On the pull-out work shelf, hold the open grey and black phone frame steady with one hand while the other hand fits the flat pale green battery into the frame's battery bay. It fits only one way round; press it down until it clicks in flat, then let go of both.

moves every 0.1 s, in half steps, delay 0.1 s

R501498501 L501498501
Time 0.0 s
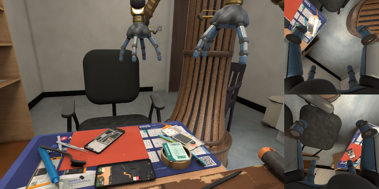C519 R495520468504600494476495403195t500390679i609500679m500609679r391500679e499461576 L578512408492600501479497598195t500610679i610500679m500390679r390500679e681456441

Li503500499r497500499
Li513500495r487500495
Li523500489r477500489
Li529500483r471500483
Li523500484r477500484
Li513500490r487500490
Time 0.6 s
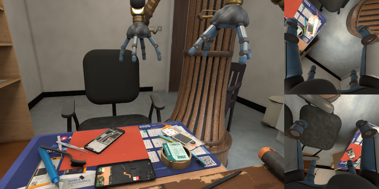C519 R495520468504600494476495403195t500390679i609500679m500609679r391500679e499461576 L578512408493600501479497598195t500610679i637500665m500390679r363500665e681456441

Li505500495r495500495
Li504500496r496500496
hold
Rt500509504i495500502m500495502r505500502 Li505500496r495500496
Rt500544512i477502509m500477509r523501509
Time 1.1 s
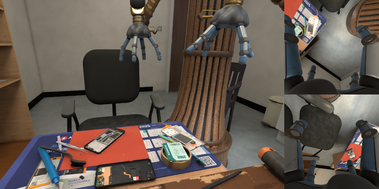C519 R495520468504600494476495403195t500392680i609500679m500609679r391500679e499461576 L578512408493600501479497598195t500610679i643500660m500390679r357500660e681456441

Rt500583508i450504512m499450512r550502512 Li503500497r497500497
Rt500607487i440505509m499440509r560503509
Rt500590472i445503502m499445502r555503502
Rt500551475i468502499m500468499r532502499
hold
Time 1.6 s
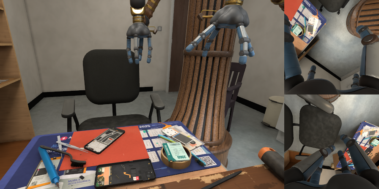C519 R495520468504600494476495403000t500520667i540505690m499540690r460504690e499461576 L578512408493600501479497598195t500610679i646500657m500390679r354500657e681456441

Rt500510492i492500499m500492499r508500499
Rt500507494 Lt500499500m500501500
R499496496497504500500m500498500 L493498501497496503500t500494500m500506500
R492492486494512497500i499500500m500497500r501500500 L479498498493488504500t500488500m500512500
R486486473490520493500 L461494490486480508500t500489500m500512500
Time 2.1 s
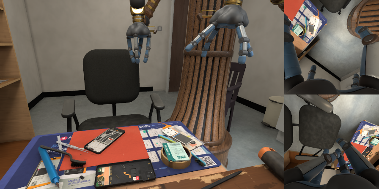C519 R495520467504600492474494404000t500527661i532505689m499536690r468504689e499461576 L577512408491600500476498597191t500605679i646500657m500395679r354500657e681456441

R481480458486530491500 L444490484480472510500t500491500m500511500
R475474447483538491500t500503498 L429486476475464515500t500494500m500511500e454516512
R470470438479544489500 L421482464470456517500t500495500m500511500e444516510
R467468432476546489500t500503497m500496499 L418476456467454520500t500495500m500511500e437514509
R469468434475548488500t500501499 L421470453465454518500t500493500m500511500e433508501
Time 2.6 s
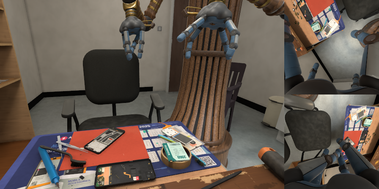C519 R488513452509597476443485419000t500527662i532505690m499537691r468504690e505465569 L558509400485596475445513583159t500592679i646500657m500413679r354500657e670460444

R471468437476546489500t500503497 L429468449472454517500t500492500m500511500e432488476
R473470441478542491500t500502497m500498499 L436466445484454515500t500492500m500511500e428476460
R474472439478542491500m500498499 L440464441492454512500t500492500m500512500e418468458
R474472439479542489500t500500499m500497499 L442460437498452513500t500492500m500512500e411462457
R471470439478544491500t500506494m500498499 L442456431502450514500t500492500m500512500e407452455
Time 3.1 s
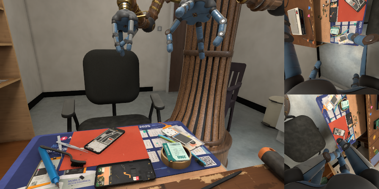C519 R479504432504588453412481457000t500526661i532505690m499535690r468504690e510467561 L538499382492589454411514543126t500578679i646500657m500432679r354500657e645454435

R470468435476546489500t500504497 L444452424504448513500t500492500m500512500e403444454
R472468434476546489500 L445450423504446513500t500492500m500512500e403436456
R477470440478542491500t500497503 L453454429504450513500t500489500m500512500e412436464
R481472450480536494500t500499501 L464458440502458511500t500488500m500513500e429442473
R487480463485526495500t500501499 L476468457501470510500t500488500m500513500
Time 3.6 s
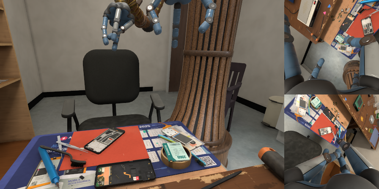C519 R470497414491578438401487498000t500527661i532505690m499535689r468504690e511467554 L525488362504590458400503497093t500563679i646500657m500450679r354500657e621438425

R494486476489518497500t500501499m500498500 L486476473501482507500t500487500m500511500
R499490490t500501499 L495488486500492503500t500487500m500506500
L502494496499498501500t500487500m500504500
Rt500500501 Lt500491499
R503498500 Lt500489496i497500503m500517493r503500503
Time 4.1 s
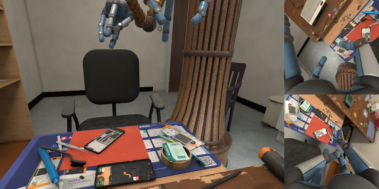C519 R469495411487576436401489507000t500527661i532505690m499535690r468504690e511467552 L523485358505591458401500489064t500544679i646500657m500461679r354500657e617435424

Rt500501499 Lt500497500i500500501m500501500r500500501
Rt500503497 Lt500496499i499500501m500505498r501500501
Rt500503497 L504498502t500488495i497500503m500514493r503500503
R504496502t500502499 Lt500500501i501500499m500495502r499500499
L504496502
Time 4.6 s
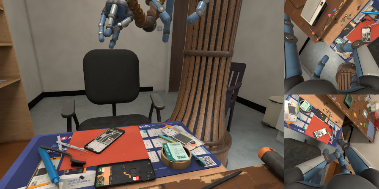C519 R469495411487575436401489507000t500528661i532505690m499536690r468504690e511467552 L523485358505591458401500489037t500532675i643500660m500475674r357500660e617435424

Rt500502498 Lm500487505
Rt500500499 Lt500502501
Rt500502498
R501500501 L503500500
R501504501t500501499e489502497 L504506502e496502498
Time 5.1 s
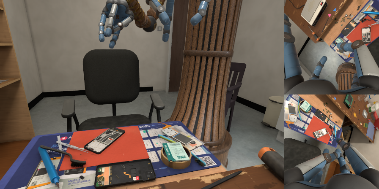C519 R469495411487575436401489507000t500528660i532505690m499536690r468504690e511467552 L523485358505591458401500489057t500538679i646500658m500462679r354500658e617435424

R504512502t500502498e489510497 L504514502e496510498
R504520502e493520495 L501520501e494518497
R503526500t500501499e493526495 L501526501e493524498
R503534500t500501499e493532495 L504534502e494532500
R501540501e494536497 L504540502e494536500
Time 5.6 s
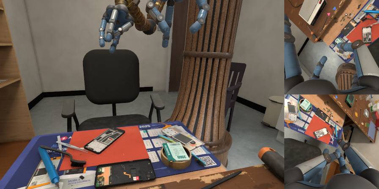C519 R469501411487575436401489507000t500528661i532505690m499536690r468504690e511472552 L523491358505591458401500489057t500538679i646500658m500462679r354500658e617440423

R503546503e497540497 L503546500e494538500
R503550503e497540497 L501550501e494540503
R503544500e496538496 L503544503e494538500
R501536501e493536495 L504536502e496536498
R503536503e492536497 L503534500e496536498
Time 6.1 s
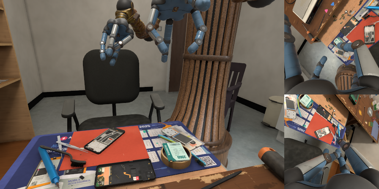C519 R469515411487575436401489507000t500527661i532505690m499536690r468504690e512485552 L523505358505591458401500489057t500538679i646500658m500462679r354500658e617454424

R503538503e492538497 L501538501e494536500
R503538500e493538495 L501540501e494538500
R503540500e493538495 L504540502e494538500
R501538501e493538495 L504538502e496536498
R501538501e493538495 L503538500e496536498
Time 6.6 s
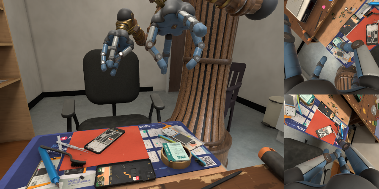C519 R469526411487575436401489507000t500527661i532505690m499536690r468504690e512497552 L523516358505591458401500489057t500538679i646500658m500462679r354500658e617465424

R504538502e493538495 L503538500e494536500
R503540500e494538497 L501540501e494538500
R501538501e493538495 L503538503e494538500
R501540501e494538497 L503540503e496538498
R501538501e494538497 L503540500e496536498
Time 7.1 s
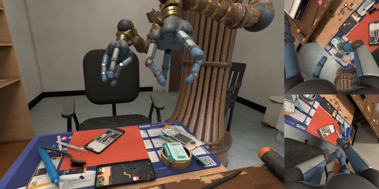C519 R469538411487575436401489507000t500527661i532505690m499536690r468504690e512508552 L523528358505591458401500489057t500538679i646500658m500462679r354500658e617476424

R503538503e493538495 L503538500e496536498
R503538503e493538495 L503538500e494538500
R503538500e493538495 L501538501e494538500
R503540500e493538495 L501540501e496538498
R501540501e493538495 L503540500e496538498
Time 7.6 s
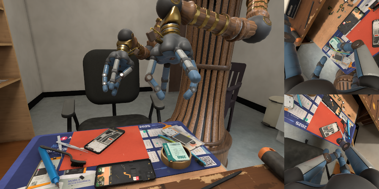C519 R469548411487575436401489507000t500527661i532505690m499536690r468504690e512517552 L523538358505591458401500489057t500538679i646500658m500462679r354500658e617486424

R501540501e494538497 L503540500e496538498
R501538501e494538497 L503538503e494538500
R501538501e494538497 L503538503e494538500
R503540500e494538497 L501540501e496538498
R503540500e494538497 L503540500e496538498
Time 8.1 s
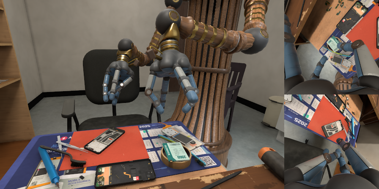C519 R469560411487575436401489507000t500527661i532505690m499536690r468504690e512531552 L523551358505591458401500489057t500538679i646500658m500462679r354500658e617499424

R501538501e494538497 L503538500e496538498
R501538501e494538497 L503538500e496538498
R501538501e494538497 L501538501e494538500
R503538500e494538497 L501538501e494538500
R503536500e493538495 L501536501e496536498
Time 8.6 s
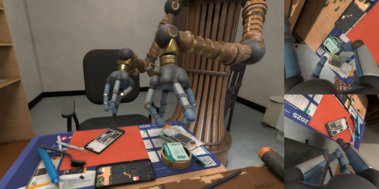C519 R469571411487575436401489507000t500527661i532505690m499536690r468504690e512540552 L523561358505591458401500489057t500538679i646500658m500462679r354500658e617508424

R501530501e492536497 L503530500e496534496
R501520501e492530497 L503522500e496528496
R501512501e492518497 L501512501e496516498
R503506500 L501504501
hold
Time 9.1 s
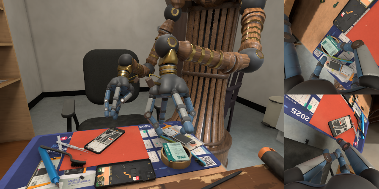C519 R469577411487575436401489507000t500527661i532505690m499536690r468504690e511549552 L523567358505591458401500489057t500538679i646500658m500462679r354500658e617517423

hold
hold
R502510490497500500500 L507508490507500502500
R502520479493500501500 L512518481517500504500
R504528475491500502500 L515526478522500504500
R504532475491500502500 L512530484524500502500
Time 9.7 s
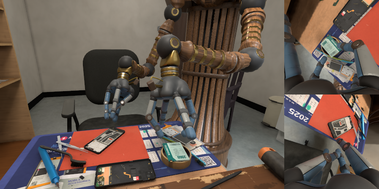C519 R469580408487574434401489507000t500527661i532505690m499536690r468504690e511549552 L524570356504593464401500489057t500538679i646500658m500462679r354500658e617516422

R501530483491500502500 L507528490515500502500
R500526492493500501500 L504520496507500502500
R501518499 L504514502503500500500
R501514501 L501508501
R501510501 L501504501
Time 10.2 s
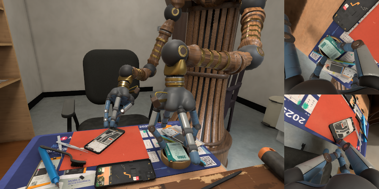C519 R469588404486570429401488507000t500527661i532505690m499536690r468504690e515551551 L526577354503597476401500489057t500538679i646500658m500462679r354500658e615514422

R503508500
hold
Ri498499499
R500504500i497499499
Lt500495500m500505500
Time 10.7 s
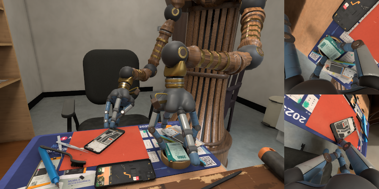C519 R469589404486569429401488507000t500527661i534506690m499536690r468504690e515551551 L526578354503597476401500489057t500538679i646500658m500462679r354500658e615514422

Ri496499499
Ri495499499 Lt500495500m500505500
Ri495498499 Lt500495500m500505500
Lt500495500m500505500
Ri494498499 Lt500495500m500505500
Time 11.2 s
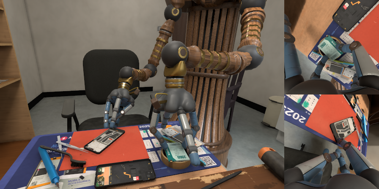C519 R469589404486569429401488507000t500527661i534506690m499536690r468504690e515551551 L526577354503597476401500489044t500532679i646500658m500468679r354500658e615514422

Lt500496499i499500501m500506498r501500501
Lt500494497i496500504m500510496r504500504
Ri494498499 Lt500493497i493500506m500510496r507500506
Ri493498499 Li492500507m500508496r508500507
Lt500500502i504500496m500498503r496500496
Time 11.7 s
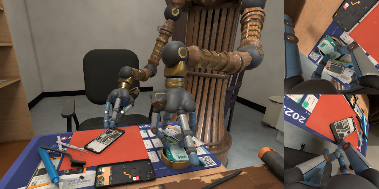C519 R469588404486569429401488508000t500527661i533505690m499536690r468504690e515551551 L526578354503597476401500489021t500521676i638500664m500481675r362500664e615514422

Ri495498499 Lt500501503m500497504
Ri492498498 Lt500500502
Lt500496501m500503501
Ri493499498 Lt500495500m500505500
Lt500495500m500505500
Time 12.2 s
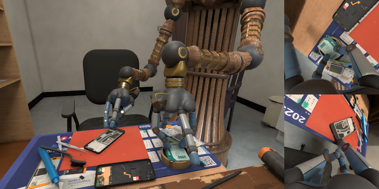C519 R469588404486569429401488508000t500527661i533505690m499536690r468504690e515551551 L526577354503597476401500489022t500520679i646500658m500479679r355500658e615514422

Ri494498498 Lt500495500m500505500
Ri495498498 Lt500495500m500505500
Ri494498498 Lt500495500m500506500
Lt500495500m500506500
Ri492498498 Lt500495500m500506500
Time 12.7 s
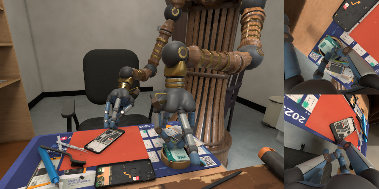C519 R469589404486569429401488508000t500527661i533505689m499536690r468504690e515551551 L526577354503597476401500489005t500512679i646500657m500488679r354500658e615514422

Lt500495500m500506500
Ri491498498 Lt500497498i500500501m500505497r500500501
Lt500493496i495500505m500511494r505500504
Lt500489494i493500506m500517490r507500506
Lt500491496i491500508m500513493r511500509
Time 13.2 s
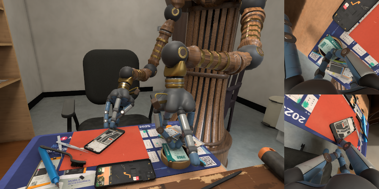C519 R469588404486569429401488507000t500527661i533505690m499536690r468504690e515551551 L526578354503597476401500489000t500507678i642500661m500493679r361500663e615514422

Lt500497499i492500507m500505498r508500506
Li493500505m500504497r502500501
L501496501t500498498i496500503r496500497
Ri491498498 L501482504493502501500t500505500i502500498m500496499r495500496
L501466507484504501500t500520501i506500495m500482501r487500490
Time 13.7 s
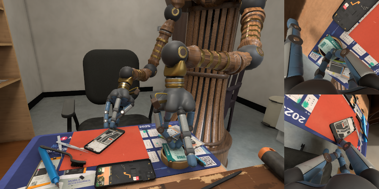C519 R469589404486569429401488507000t500527661i533505690m499536690r468504690e515551551 L526576354503597474401500489000t500509679i631500670m500491679r369500670e616515422

L501462516480506499500t500521499i514500489m500472500e517512501
Ri490498498 L500464524480506496500t500524500m500474501
L500474524483506496500r495500496
L499488523487504498500r495500496
L501496513i503500497r495500496
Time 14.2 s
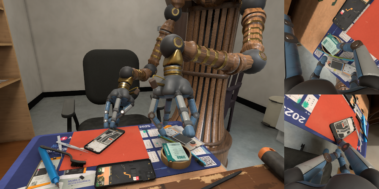C519 R469588404486569429401488508000t500527661i532505690m499536690r468504690e515551551 L525568359502591459400500494054t500537679i644500660m500463679r359500662e620519423

Ri490498497 Lr495500496
hold
Li503500497
Ri492498497 Li504500496r498500498
hold
hold
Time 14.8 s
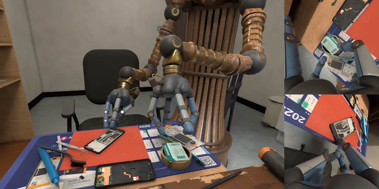C519 R469588404486569429401488508000t500527661i532505690m499536690r468504690e515551551 L525568359502591458400500494057t500538679i643500660m500462679r356500659e621520424

Ri490499497 Li503500497
Ri489499497 L500498503
hold
Ri488498497
Li503500497
L502504493504500502500
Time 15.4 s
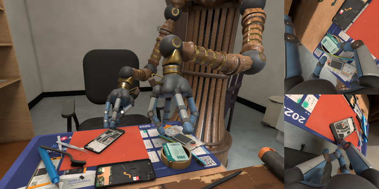C519 R469588404486569429401488507000t500527661i532505689m499536690r468504690e515551551 L525568360502591458400500494057t500538679i642500661m500462679r356500659e621520424

L502512482513498502500
Ri489498497 L501520475520494501500i503500497
L501526475523492501500
L501528483518494502500i503500497
L503524492511498503500i503500497
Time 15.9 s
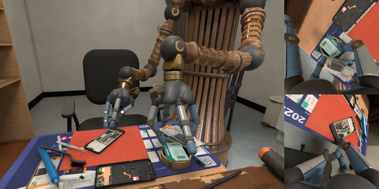C519 R469588404486569429401488508000t500527661i532505689m499536690r468504690e515551551 L525574354503596474401501490057t500538679i640500663m500462679r356500659e615514422

L501518499506500503500i503500497
L503510500i503500497
L501506501500500500500i503500497
Ri489499498 Li504500496
hold
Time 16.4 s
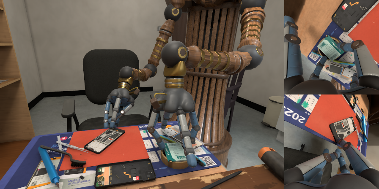C519 R469588404486569429401488508000t500527661i532505690m499536690r468504690e515551551 L525578354502597476401500490057t500538679i637500665m500462679r356500659e614514422

Lt500496500i509500492m500504500r498500498
Ri488498497 Lt500494500m500506500
Ri486498496 Lt500494500m500506500
Ri485498496 Lt500494500m500506500
Lt500494500m500506500
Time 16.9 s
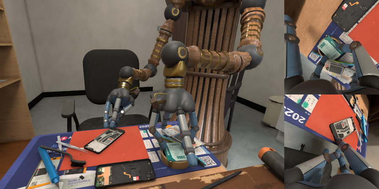C519 R469588404486568428401488508000t500527661i531505690m499536690r468504690e515551551 L525578354502597476401500490045t500532679i641500662m500467680r357500660e614514422

Ri486498496 Lt500498499m500503499
Ri485498495 Lt500495497i504500497m500508496r499500499
Lt500491495i500500499m499514493r502500502
Ri488498496 Lt500488495i495500504m499517492r507500505
Ri492498497 Li492500506r509500507
Li492500506m500517492r508500506
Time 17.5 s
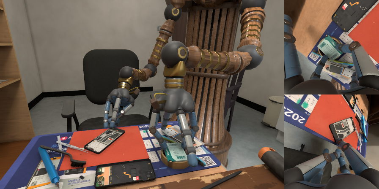C519 R469588404486568428401488507000t500527661i531505689m499536690r468504690e515551551 L525578354502597476401500490044t500531679i639500663m500468680r363500665e614514422

Li492500506r504500502
Li492500505r501500501
L501496501i492500505
L499486501
L494474505i493500504r498500499
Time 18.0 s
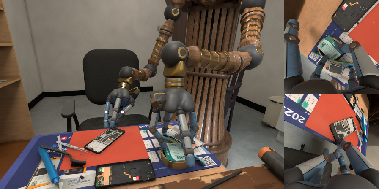C519 R469588404486569429401488508000t500527661i532505689m499536690r468504690e515551551 L525577354502597476401500490044t500531680i628500671m500468680r373500672e615514422

Ri489498497 L480464513499506501500e490484493
L462460524496514501500e485484495
L443464536494518503500i497500501e473486503
L429474547494522503500e464486508
L423482549493526501500i497500501e460484512
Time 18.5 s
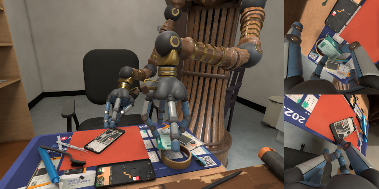C519 R469588404486569429401488508000t500527661i532505689m499536690r468504690e515551551 L517569359499596474400498498044t500531680i620500675m500468680r371500671e612512421

L422490548493526504500i496500501e460486515
L422498548493526504500e460486518
L420500546493526504500e457486521
Ri488498497 L420506546493526504500e455486522
L420512546493526504500e455484525
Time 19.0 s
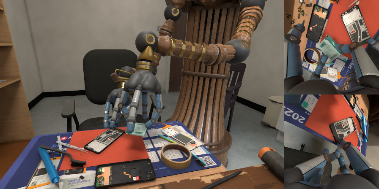C519 R469588404486569429401488508000t500527661i532505689m499536690r468504690e515551551 L494567372490594468403497523044t500531680i615500677m500468680r371500671e600508426

L422518542493524507500e455484528
L426522538493524507500e453484529
Ri489499497 L439528529496520504500e459484529
L457532518496514504500
L477528505497508503500
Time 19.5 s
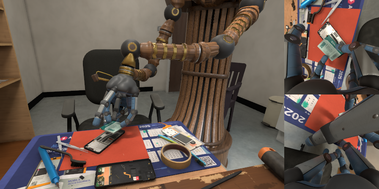C519 R469588404486569429401488508000t500527661i532505690m499536690r468504690e515551551 L473573382480592466410497544044t500531680i615500677m500468680r371500671e588503433

L492524497
L499512496
hold
hold
Ri488499497
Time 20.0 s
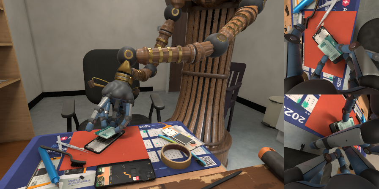C519 R469588404486569429401488507000t500527661i532505690m499536690r468504690e515551551 L469578383478591466412496547044t500531680i615500677m500468680r371500671e584502436

hold
hold
L504498499
hold
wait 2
Ri489499497 L503500500499500501500
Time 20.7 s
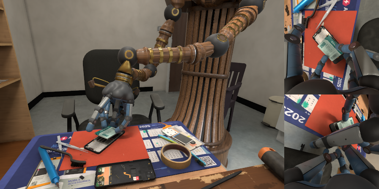C519 R469588404486569429401488507000t500527661i532505690m499536690r468504690e515551551 L469578382478591466412496547044t500531680i615500677m500468680r371500671e584502436

L504504502497502503500
L504506502497502503500
L503504500
L504504502
L506502503
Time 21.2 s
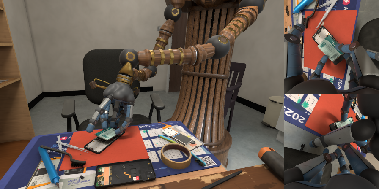C519 R469588404486569429401488507000t500527661i532505690m499536690r468504690e515551551 L469580382476590465412496548044t500531680i615500677m500468680r371500671e586504436

L507500502
L507500502499500499500
R501506501503500500500 L503502503497498497500
L501504504499498496500
L500506503499500496500
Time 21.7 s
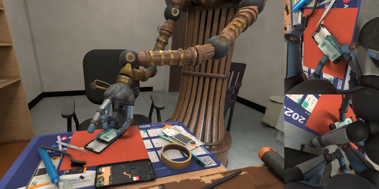C519 R469588404486568428401487507000t500527661i532505690m499536690r468504690e515551551 L470581383479591464412498547044t500531680i615500677m500468680r371500671e585504437

L501506501
Ri489499496
hold
hold
L500500500497500503500
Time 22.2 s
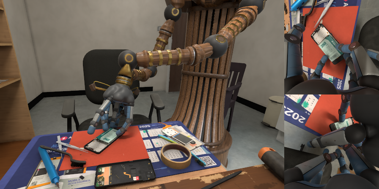C519 R469589404486568428401488507000t500527661i532505689m499536690r468504690e515551551 L470582383479591464412499548044t500532680i615500677m501468680r371500671e584503437

Ri487498496 L500496500497500506500
L501494499498500507500
Ri486498496 L501492499498500507500
Ri488499497 L501490501495500507500
R503504503 L501490501495500507500
